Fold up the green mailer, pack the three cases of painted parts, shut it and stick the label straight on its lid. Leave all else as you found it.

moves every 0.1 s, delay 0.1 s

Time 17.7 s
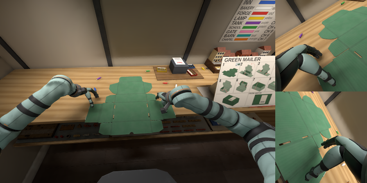C547 R539619334510599506460499592081t513489603i518589604m503590605e612590282 L442619341537591481504478403072t513504605i518420605m503419605e389588263 E497539

R484499487506484497500 L499500510496499483500t500498499i500505500m500505500e509512503
R484498487506484497500 L500500510496498483500t500496500i500505500m500505500
R484499487506484497500 L501500510496498483500t500495500i500505500m500505500
R484499488506484497500 L500500510496498483500t500495500i500505500m500505500
R484499487506484496500 L500500511496498483500t500496500i500505500m500505500
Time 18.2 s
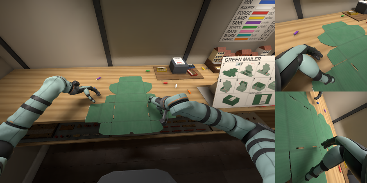C547 R530619328512597521434492574081t513489603i518589604m503590605e611592282 L443619347565572475497470405060t513499605i518428605m503426605e394593265 E497539

R484499487506484496500 L501501511496498483500t500496500i500505500m500505500
R484499488506483497500 L501501510496498483500t500495500i500505500m500505500
R484499488506483497500 L501501509496499484500i500505500m500505500
R485499487506484497500 L503505508497499484500t500496500i500505500m500505500
R485499487506484497500 L505509506498499483500t500496500i500505500m500505500
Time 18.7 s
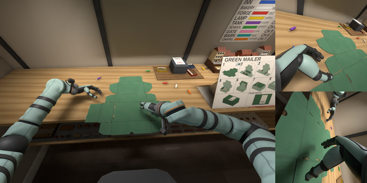C547 R521619322510593536413490549081t513489603i518589604m503590605e609593283 L444619353585544472489464407046t513493605i518435605m503433605e400596269 E497539

R484499487506484497500 L507514504499499484500t500495500i500505500m500505500
R484499488507484497500 L509516502500499485500t500495500i500505500m500505500
R485499488506484497500 L506511500500500491500t500495500i500505500m500505500
R485499487506484496500 L503503499500500497500t500495500i500505500m500505500
R485500488507485497500 Lt500495500i500505500m500505500
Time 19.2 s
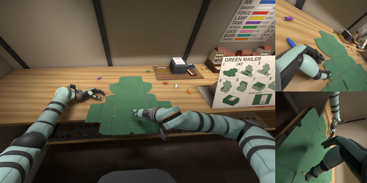C547 R512619316502587549402492519081t513489603i518589604m503590605e606593285 L447625356594519473480467408032t513487605i518442605m504441605e410601273 E497539

R484502488507486497500 Lt500495500i500505500m499505500
R483506488508489498500 Lt500495500i500505500m499505500
R482510489510492499500 Lt500495500i500505500m500505500
R482514489512496499500 Lt500495500i500505500m500505500
R483516490512499500500 Lt500494500i500505500m500505500
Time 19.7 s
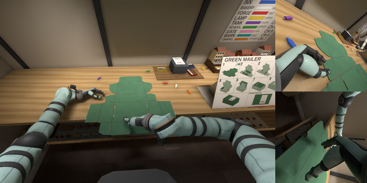C547 R501623310494577564400496494081t513489603i518589604m504590605e598600285 L447626356594519473480467408017t513479605i518450605m504449605e410602273 E497539

R489510493507500501500 Lt500494500i500505500m500505500
Lt499494500i500506500m500505500
Lt499494500m500505500
Lt500494500m500505500
R501499499 Lt500494500m500503500
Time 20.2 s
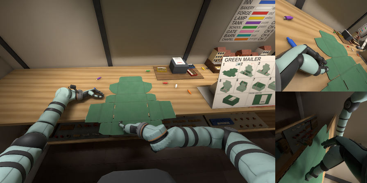C547 R498626308493571570400496494081t513489603i518589604m504590605e596605282 L447626356594519473480467408003t513472605i518456606m504455605e410602273 E497539

R501499499501500500500 Lt500494500
Lt500497499i500501499
L501497498t501490496i499507497m500503498
Lt502482492i499512495m500506497
Lt502487495i499509497m500504498
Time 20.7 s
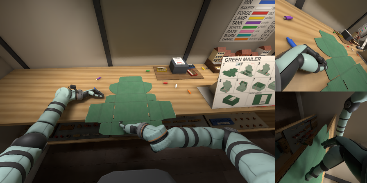C547 R498626308493571570400496494081t513489603i518589604m504590605e596605282 L447625355594519473480467408000t512465604i517458605m504459605e410602273 E497539

Lt501497499i499503499m500501500
Lt501499500i498502499m500499500
Li499502499
R500499499 Lt501498499i500502499m500500499
R500504499 Lm500501500
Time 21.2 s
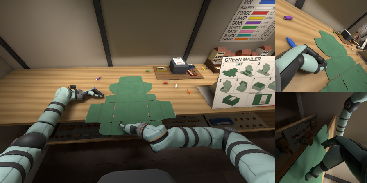C547 R498626308493571570400496494081t513489603i518589604m504590605e596605282 L447626355594519473480467408000t512466604i518458605m503459605e410602273 E497539

R500508499 L501499499500500499500
R500509499 L501499499500500498500
R500510499 L501499500
R500511499 L501499500500500499500
R500509499 L504499499500500498500
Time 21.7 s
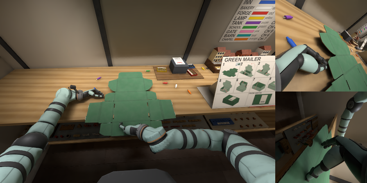C547 R497632308493571570400496494081t512489603i517589604m504590605e596607280 L447626356595517473479467408000t512466604i518458605m503459605e411602274 E497539

R501505499 L514499499501500497500
Rt502500500 L523499500501500497500
L527500500500500497500
L528500500500500497500
Rt502501500 L530500501500500498500
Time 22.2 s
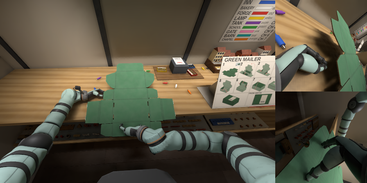C547 R497634308493571570400496494081t512489603i518589604m504590605e596607279 L456626356595512473477469408000t512466604i518458605m503460605e414604274 E497539

L532500501500500498500
L533499500
L530498500499501498500
L519493500498507496500t500497499
L508489500498511495500
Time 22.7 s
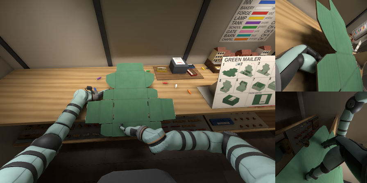C547 R497634308493571570400496494081t513490603i518589604m504590605e596607279 L473626357595508470474469408000t512466604i518458605m503460605e423606277 E497539

L502491499499508497500
hold
Lt501496499i499503499
Rt500501500 L500498498500500500500
L500498499
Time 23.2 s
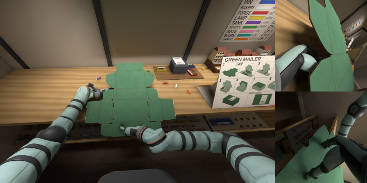C547 R497634308493571570400496494081t513490603i518589604m504590605e596607279 L474623357592504461464469412000t512466604i518458605m503459605e424603280 E497539

Rt500502500
R499495501501500500500t501502500 Lt501497499i500503499
R499487503504500501500t501503500
R498481506506500501500t501503500
R496480511507500501500t499500501
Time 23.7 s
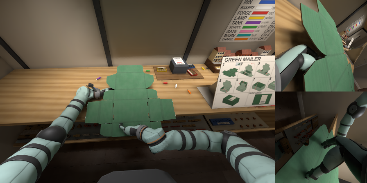C547 R497631308493569572400496494081t514492603i518589604m504590605e596607279 L474623357592504461464469412000t512466604i518458605m503459605e425603280 E497539

R493481516506500501500t499497501
R490485521506501500500
R489489525505501500500
R489492527505500501500
R489495528504500501500
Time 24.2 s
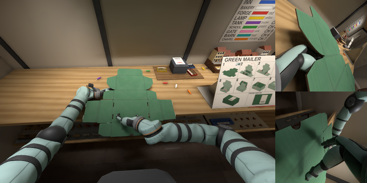C547 R493623319493561579400496494081t513490603i518589604m504590605e591604285 L474623357592504461464469412000t512466604i518458605m503459605e425603280 E497539

R490497529503500500500
R492500524503500500500t500499500
R496507511
R500511501 Li500502499
R501512499
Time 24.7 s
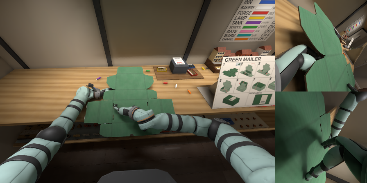C548 R488623332493556582400496494081t513489603i518589604m504590605e586601289 L474623357592504461464469412000t512466604i518458605m503459605e425603280 E497539

R501514498
R501516499
R501516500t507500501i504499501
R501512500t510500501
Rt512500501i507499501 Li500503499
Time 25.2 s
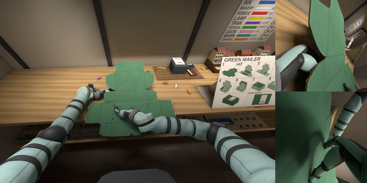C547 R488629332492555583400495494081t505489602i511590603m502590605e586605287 L473623357592503461464470412000t510464603i518458605m503459605e425603281 E497539

Rt514500501i508499501
R501504499t514501501i508499501
Rt515501501
Rt515501501i508498501 L501497498504502501500
Rt516501501i509498501 L501496497510505501500
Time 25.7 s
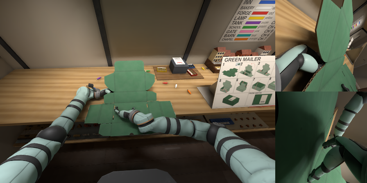C547 R487630332492555583400495494081t508489602i514590604m503590605e586605287 L474623357592504461464470412000t511464603i518458605m503459605e425603281 E497539

Rt517501501 L501495497513506501500
Rt517502501i509497501 L501495497513507502500
Rt518501501i510497502 L501491493511506503500
Rt518501501 L502484489507504504500
Rt519501501i510496502 L502482484503504504500
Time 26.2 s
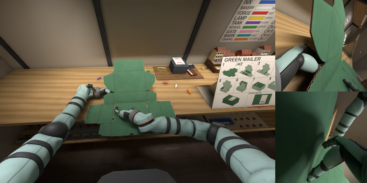C547 R487629332492555583400495494081t509489603i515590603m503590605e586604287 L474622355587515453455487412000t511464603i518458605m503459605e426601283 E497539

Ri511496502 L501485479500504503500
L501490475499501504500t502493497i499508497m501504498
Ri511496501 L502495473500497507500t504482491i498515493m501508495
Rt520502500i511496501 L502499473502493509500t505474485i497521489m501511494
L502503475503491509500t504479489i497519490
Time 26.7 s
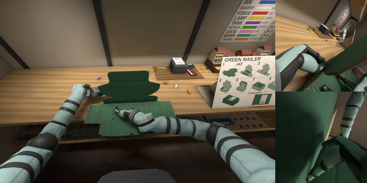C547 R487629332492555583400495494081t510489603i517589604m503590605e586604287 L475616344584524452455484412000t511461602i518459605m504458605e416607272 E497539

Rt520503500 L502504480502492507500t504485493i498514493m501510496
L502505486502494505500t504490496i499509496m500508496
Rt520504500i511497501 L501505490502495505500t503494498i499506497m499506497
Rt521504500 L501505491502495505500t502498500i499503499m498505498
L500506492i500501499m500504497
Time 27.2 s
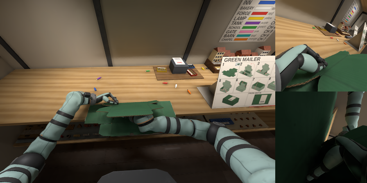C547 R487629333492555583400495494081t511488603i517589604m503590605e586604288 L476618336586538466470484406000t510461602i518462604m504456607e409612260 E497539

Rt521504500 Lt504496499i500502499m500506497
L501506497499500501500t503500501i500501500m500505498
Rt522504500 Lt503501500i500501500
Rt521504500i510495501 Lt502502500i500501500
Rt520504501
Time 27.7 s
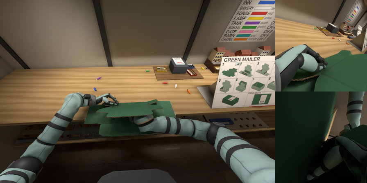C547 R487629333492555583400495494081t511489603i518590604m503590605e586604288 L475618335586540470474485405000t510462603i518459605m504455607e408613258 E497539

hold
Ri510494502 Lm499505498
hold
hold
hold
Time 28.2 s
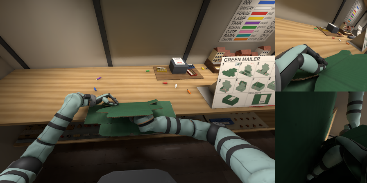C547 R487629333492555583400495494081t512489603i518590604m503590605e586604288 L475618335586540470474485405000t510463603i518460605m504454606e408613258 E497539

Ri510494502
Rt520504500 L500502502498502500500i500501500
Rt521504500i510493502 L500497509497504499500i501500500
L499494517i501500500
L498492522499502500500i500502499m500505499
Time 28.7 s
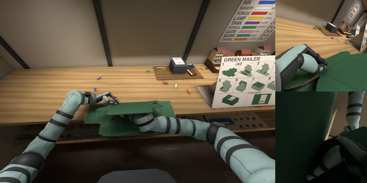C547 R487629333492555583400495494081t512489603i518590604m503590605e586604288 L475617337586539466470483406000t510464603i519460605m503457606e409612261 E497539

Ri509493502 L498494524499503500500
L498498525499502500500t502496498m501503498
Rt521505500 L493502524499501501500t502494498i499501499m501503497
L485506523499500502500t503493498
L487506516t503492498i499502499m500504498
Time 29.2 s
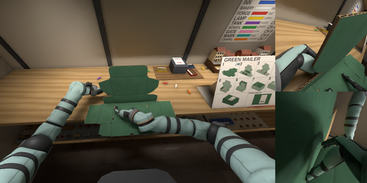C547 R487629333492555583400495493081t512489603i518590604m503590605e586604288 L471617351584538462467481408000t510464603i518463604m504458605e414604275 E497539

Rt522505500 L494502506t504491497i499503499
Lt504490497i499504498m500505498
Rt521505500i509492502 Lt503495499i500501500m500504498
Lt502500500i500498501m500502499
Rt520505501 Lt502502500
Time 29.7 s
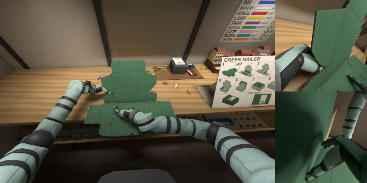C547 R487629333491555583400495493081t512489603i518590604m503590605e586604288 L470618353584539462467481407000t510462603i518461605m503457606e414603276 E497539

Ri508492502 L500500501i500499500
L500501501t502500500
Rt520506501 L500501501
Ri508491502
L500499500i501498501
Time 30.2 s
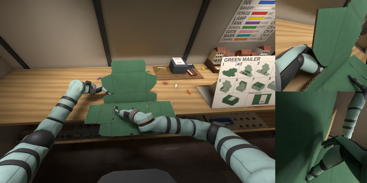C547 R487629333491555583400495493081t512489603i518590604m503590605e586604288 L470618354584539462467481407000t510464603i518462604m503458606e415603276 E497539

Rt519506501
R502507498i508489503 L497498499501500501500t502500500
R503500493499500499500i507487503 L479495497502497504500t501505500i501495501m500497499
R504493486t520506501i507486504 L460490495503494508500t501514501i501485502m500489500
R504490478i505487503 L455487494504494509500t501519501i501480501m500481501
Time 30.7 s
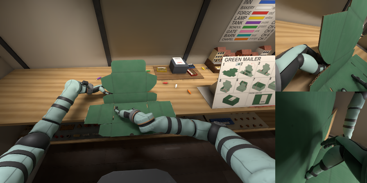C548 R488627329492555583400495493081t519493604i522582606m503590605e587604287 L461616352583545467473481406000t511468603i519458606m503455605e408602271 E497539

R506490473500500500500t512502499i503490502e507502494 L459488493504496509500t501505501i501491501m501498500
R509493469501500500500t509500499i497506499e508506489 L469490493505498510500t501502500i499494499m501498499
R511496466t503498499i495512498e508512482 L479492494507500511500t501503500i499495498m501497499
R511499464501501501500t489495500i495514497e508516479 L491494495508503512500t501510500i498489499m500488500
R510500466502501501500t485496500i495508498e507515479 L500495496508506513500t501515500i499485499m500483500
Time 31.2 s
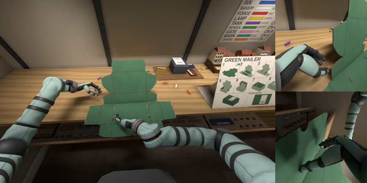C547 R492624315492554583400496493081t532493604i522584606m503590605e591608282 L446613350575562476479487403020t512477604i519444606m504445605e399598267 E497539

R507500480t486496500e504509487 L504496497509507513500t501518501i499483500m500482500
R503499493t490499500e501502496 L505497497510507513500t500519501i499482500m500482500
Re499500500 L505497496510508513500t500519500i500482500m500481500
Rt496500500 L504496496509508513500t500516498m500484500
L504496495509507513500i500491498
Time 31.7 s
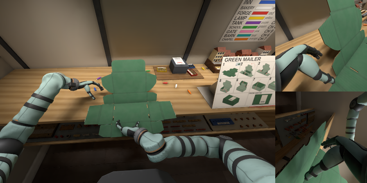C547 R494624308492553584400495493081t514490603i518589604m503590605e593612276 L447612348551584480467498406078t513506605i518415606m504415606e397595267 E497539

L505496495509507513500
L505496495509507513500
L505497495510507513500
L505497495510507513500
L505497495509507513500e503501501
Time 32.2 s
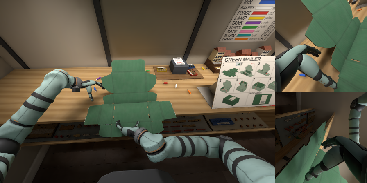C547 R494624308492553584400495493081t513490603i518589604m503590605e593612276 L448611346526596492455505411080t513511603i518411604m504411605e396593267 E497539

L505497495509507513500
L505497495509507513500
L505497495509507513500
L504497496509507512500
L503498497505505507500
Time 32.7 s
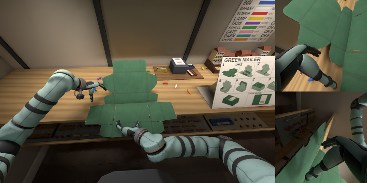C547 R494625308492553584400495493081t513490603i518589604m503590605e593612276 L449611345504600505443507418080t513511603i518411604m504411605e396594267 E497539

hold
hold
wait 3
R501500499 L501498498
hold
hold
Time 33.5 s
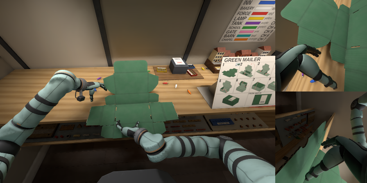C547 R494625308492553584400495493081t513490603i518589604m503590605e593612276 L450611345500600508440506420080t513511603i518411604m504411605e396594267 E497539

hold
B499500500
B490502502
L501498498 B476504504
B465505505
L499495492502500500500 B463505505
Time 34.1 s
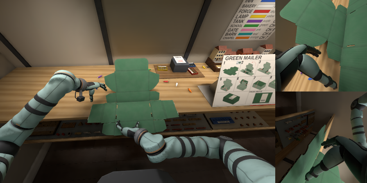C548 R495625306492554584400495493081t513490603i518589604m503590605e593611275 L450611343500600507440506420080t513511603i518411604m504411605e396593266 E497539

B471504504
B486502502
hold
hold
L501500503
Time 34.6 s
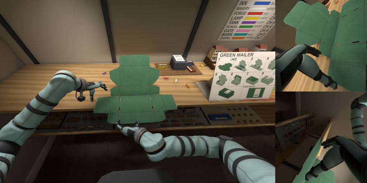C547 R495625309492553584400495493081t513490603i518589604m503590605e593612277 L450611345500600509440507420080t513511603i518411604m504411605e396594268 E497539

hold
hold
hold
hold
hold
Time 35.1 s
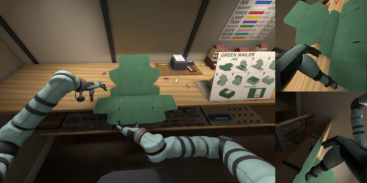C547 R494625308492553584400495493081t513490603i518589604m503590605e593612277 L450610345500600509440507420080t513511603i518411604m504411605e396594267 E497539

hold
hold
hold
hold
hold
